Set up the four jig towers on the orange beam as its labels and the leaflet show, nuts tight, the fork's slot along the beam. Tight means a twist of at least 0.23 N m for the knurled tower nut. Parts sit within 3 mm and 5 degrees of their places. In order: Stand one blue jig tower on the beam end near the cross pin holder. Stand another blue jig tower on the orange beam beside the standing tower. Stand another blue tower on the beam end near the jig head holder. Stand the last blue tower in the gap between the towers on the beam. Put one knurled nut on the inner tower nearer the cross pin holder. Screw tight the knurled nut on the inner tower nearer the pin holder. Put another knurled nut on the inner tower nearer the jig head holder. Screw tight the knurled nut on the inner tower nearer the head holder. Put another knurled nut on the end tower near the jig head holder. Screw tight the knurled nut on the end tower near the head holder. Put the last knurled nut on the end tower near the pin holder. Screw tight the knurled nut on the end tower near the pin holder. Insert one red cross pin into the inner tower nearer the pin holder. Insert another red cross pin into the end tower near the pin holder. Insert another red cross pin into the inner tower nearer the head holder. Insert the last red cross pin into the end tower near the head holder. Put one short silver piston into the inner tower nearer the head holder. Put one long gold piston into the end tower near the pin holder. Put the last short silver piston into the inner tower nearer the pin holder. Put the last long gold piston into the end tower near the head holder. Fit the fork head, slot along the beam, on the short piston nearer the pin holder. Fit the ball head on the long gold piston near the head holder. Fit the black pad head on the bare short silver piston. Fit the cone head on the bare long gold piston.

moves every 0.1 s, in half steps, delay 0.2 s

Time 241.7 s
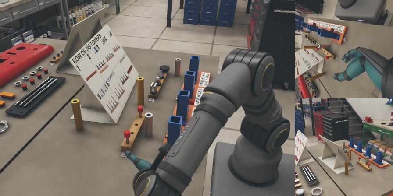C533 R488622368447511584547586519047t513509605i518569605m503569605e548563373

R489504537466536518500
R489504537468536517500
R489504537468534517500
R487504538468534517500
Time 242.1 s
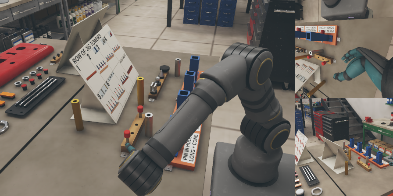C533 R487623374463522590539592493047t513509605i518569605m503569605e549561377

R488504539467536519500
R488504539467536519500
R490506538468536517500
R490506538468536517500
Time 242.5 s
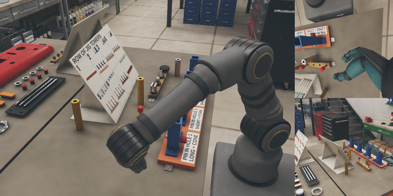C533 R486624380479536591525592470047t513509605i518569605m503569605e551560382

R490506538468536517500
R491504540466536518500
R491504540466534518500
R489504541468534517500
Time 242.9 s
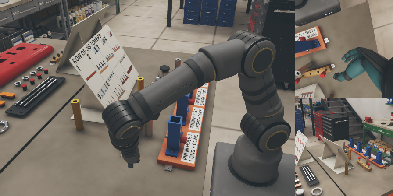C533 R485626386493550586508586450047t513509605i518569605m503569605e553558386

R489504541468536517500
R491504540468536517500
R491504540466536518500
R491506540469536518500
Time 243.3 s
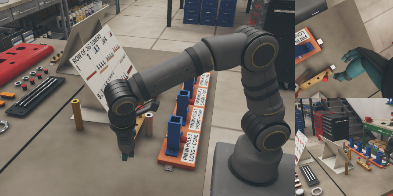C533 R484627392503565576489575435047t513509605i518569605m503569605e556556389

R492506542469536518500
R492506542468536517500
R492504542466536518500
R492506542466536518500
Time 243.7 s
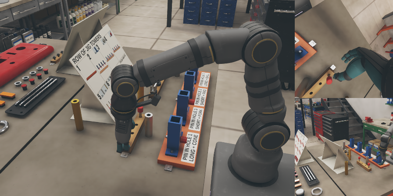C533 R483629398510578561467561428047t513509605i518569605m503569605e559555392

R492506542467536519500
R492506542469536518500
R492506542468536517500
R493508544468534517500
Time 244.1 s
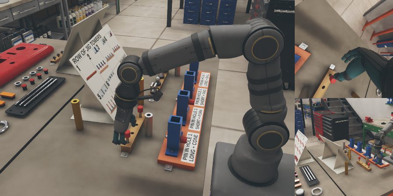C533 R482630404512589543446542427047t513509605i518569605m503569605e562555395

R493508544468536517500
R495510543469536518500
R495510543469536518500
R495510543467536519500
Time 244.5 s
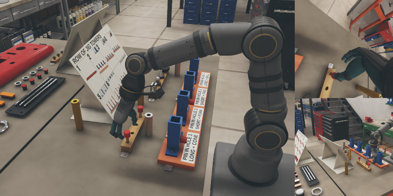C533 R480632410510597524429524434047t513509605i518569605m503569605e563554397

R494510541468534517500
R497518534473528514500
R496524525480522509500
R498520515488514507500
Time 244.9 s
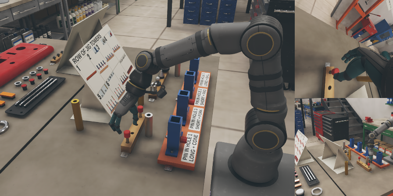C533 R480634415503600505416505446047t513509605i518569605m503569605e563554399

hold
hold
hold
hold
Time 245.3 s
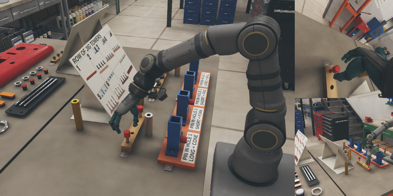C533 R479636417500600500413500451047t513509605i518569605m503569605e562555400

hold
R500500500
R499500498
hold
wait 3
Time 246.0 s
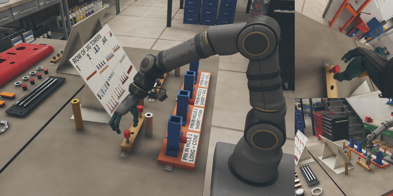C533 R479637417500600500413500451047t513509605i518569605m503569605e562555400

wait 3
R502516503t500505499i500494500m500495500
R503532505t500510499i500489500m500489500
R503538505t500512500i500488500m500488501
R500530504t500511500i500488500m500489500
Rt500510500i500495500m500493500
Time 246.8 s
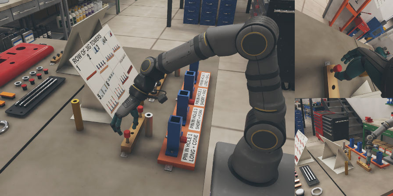C533 R480640417500600500413500451031t513517604i518560605m503560605e561555401

R501508502t500503500i500495500m500494500
Rt500503500i500496500m500496500
Rt501505498i499495498m500498499
R498500501t501513496i499491497m501497498
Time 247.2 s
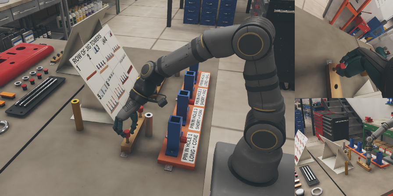C533 R480642417500600500413500451018t513523605i518553606m503553606e560556401

R498498501t502520493i499488495m501495497
R498486501t501512496i499492497m500497498
R500472500
R500450500
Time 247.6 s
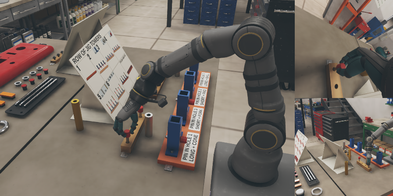C533 R480642417500600500413500451015t513525604i518552605m503553605e560556401

R501436502
R499446503
R499468503
hold
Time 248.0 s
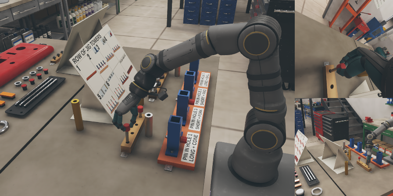C533 R480634417500600500413500451015t513525604i517552605m503553604e564554399

hold
hold
R518484515492510507500
R537470531482520513500
R554458545474528520500
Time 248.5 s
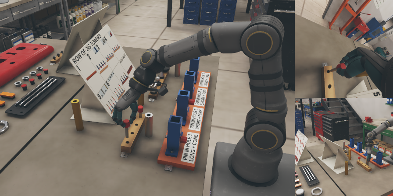C533 R480632418500600500413500451015t513525604i517552605m503553604e565554399

R559456549471532522500
R559456549471534522500
R560458550471534522500
R560460550471534522500
